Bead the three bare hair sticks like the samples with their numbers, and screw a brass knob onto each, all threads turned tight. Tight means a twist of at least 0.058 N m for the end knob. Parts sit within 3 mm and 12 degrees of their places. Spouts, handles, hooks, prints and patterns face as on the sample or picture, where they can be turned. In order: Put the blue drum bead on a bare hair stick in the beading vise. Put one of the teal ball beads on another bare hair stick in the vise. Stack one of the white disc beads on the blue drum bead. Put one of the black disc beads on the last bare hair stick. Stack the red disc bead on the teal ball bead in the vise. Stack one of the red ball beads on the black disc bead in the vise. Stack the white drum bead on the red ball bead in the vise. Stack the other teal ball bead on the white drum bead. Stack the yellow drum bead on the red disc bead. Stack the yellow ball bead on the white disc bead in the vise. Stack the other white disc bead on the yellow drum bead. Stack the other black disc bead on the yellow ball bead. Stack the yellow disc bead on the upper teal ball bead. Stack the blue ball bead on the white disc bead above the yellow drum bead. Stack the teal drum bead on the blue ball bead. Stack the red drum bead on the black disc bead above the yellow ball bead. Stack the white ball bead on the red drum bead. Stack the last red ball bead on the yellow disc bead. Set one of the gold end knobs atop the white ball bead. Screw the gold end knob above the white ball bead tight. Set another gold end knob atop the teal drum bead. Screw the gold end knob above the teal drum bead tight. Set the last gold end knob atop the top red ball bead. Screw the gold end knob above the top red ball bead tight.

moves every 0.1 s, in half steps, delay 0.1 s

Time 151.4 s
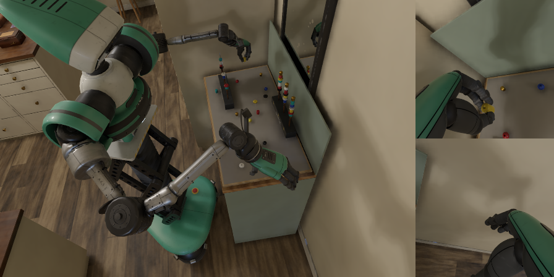C552 R524676352500600500597500476096t515488623i521606624m504606625r487607622l472604602e429654318 L518716550499600500418500442007t516463624i524440625m506443625r490458556l478459551e414675544

L480442474499538502500t499489496m500506497
L475448467499538502500t500487495i499506498
L470456461500536500500t500486495m500507497r500499500e473498501
L464468456500536500500i499507498e467500499
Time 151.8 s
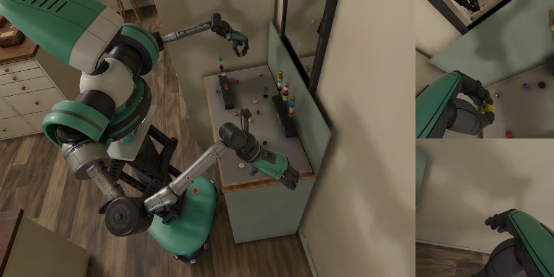C552 R525676352500600500597500476096t515488623i521606624m504606625r487607622l472604602e429654318 L514704544499600500406500467007t515463624i524440625m506443625r489457556l478458551e409673545

L460480450499536502500
L459488446499536502500
L459496446499538502500
L459500446497538500500
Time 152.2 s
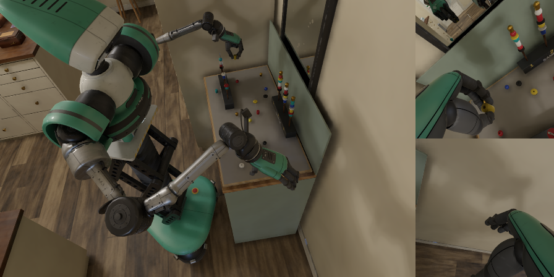C552 R524676352500600500597500476096t515488623i521606624m504606625r487607622l472604602e429654318 L505699533499600501400499493006t515463624i524440625m506443625r490457556l478458550e402674544

L459502446497536500500
L460504447500536500500
L462504451500534500500
L470506461499528502500t500489496i498505498m499506497
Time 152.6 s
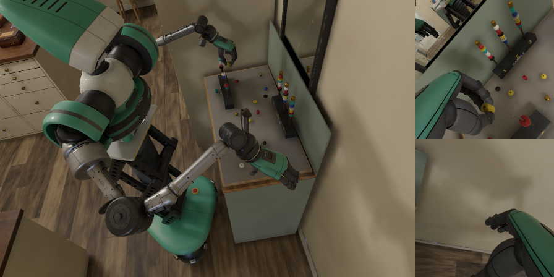C552 R524676352500600500597500476096t515488623i521606624m504606625r487607622l472604602e429654318 L497700521500600501402500520006t515463624i524440625m507443625r490457556l478458550e396677541

L479508472499520502500t499490497
L490506487t499491498i499505499m500505498
Lt499491497
L500500500
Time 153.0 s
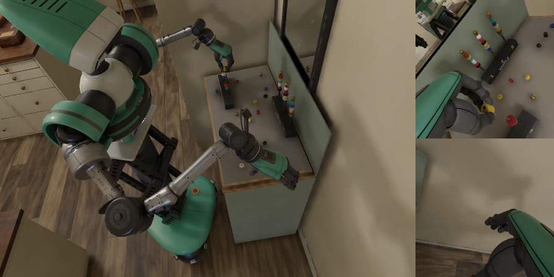C552 R524676352500600500597500476096t515488623i521606624m504606625r487607622l472604602e429654318 L493701516499600500405499532007t515463625i524440625m506443625r490457556l478458550e393677540

hold
L500500500
L496508502498502499500
L493516505
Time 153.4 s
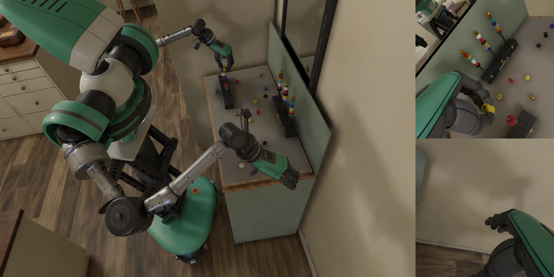C552 R524676352500600500597500476096t515488623i521606624m504606625r487607622l472604602e429654318 L493702516499600500405499532007t515463624i524440625m507443626r490457556l478458550e393677540

L495520503500500497500
L499518502e490498497
L500516500
L500514500
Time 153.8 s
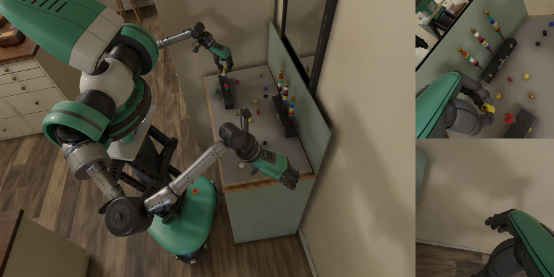C552 R524676352500600500597500476096t515488623i521606624m504606625r487607622l472604602e429654318 L492706517501600500405501532007t515463624i524440625m507443626r490457556l478458550e390678538

hold
L500502500
L500500500
hold
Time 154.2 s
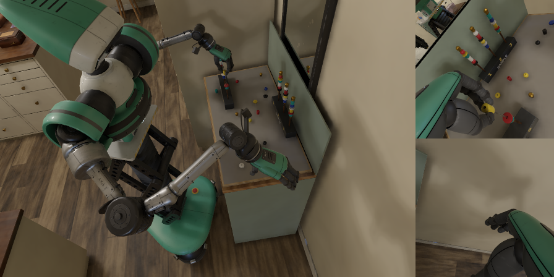C552 R525676352500600500597500476096t515488623i521606624m504606625r487607622l472604602e429654318 L492707517501600500405501532007t515463624i524440625m507443626r490457556l478458550e389678538

L500502500
L500520500
L500542500
L500558500t501490497
L498564499
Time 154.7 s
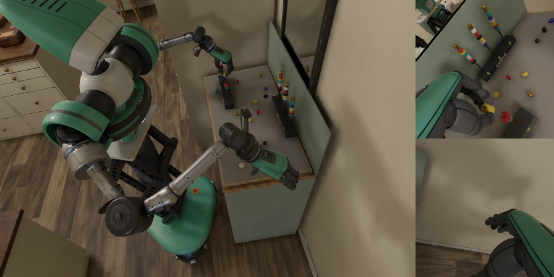C552 R524676352500600500597500476096t515488623i521606624m504606625r487607622l472604602e429654318 L492712517501600500405501532007t515463624i524440625m507443626r490457556l478458550e388679537

L498556499
L498542499
L500524500t501489497i498505498m499506497
hold
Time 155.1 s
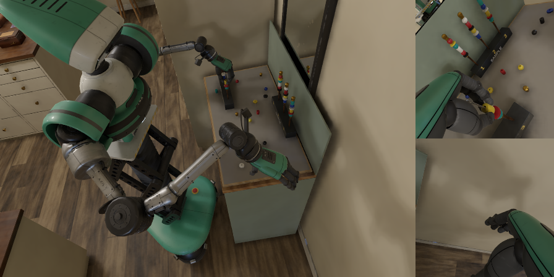C552 R525676352500600500597500476096t515488623i521606624m504606625r487607622l472604602e429654318 L492723517501600500405501532007t515463624i524440625m507443626r490457556l478458550e387681535

Lt500490497i499505498m500505498
hold
Lt500493498i500504499m500503499
L500498500500498500500t500498499i499501499m499502499
